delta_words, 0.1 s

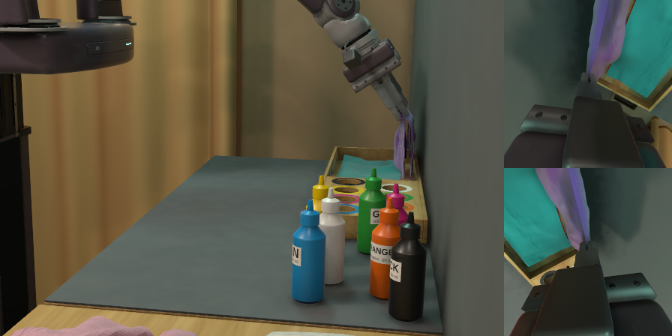R 272 189 1373, 56 82 -10, 81 -57 -14, 3. L 301 189 1528, 56 82 -10, -81 57 14, 2. Base. Camera 337, 0 21 98, 100 -1 0

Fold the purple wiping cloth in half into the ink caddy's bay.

R right 4 down 4 near 1 tipaway 0 open 2 L right 4 down 3 near 1 tipaway 0 open 3 B500500500
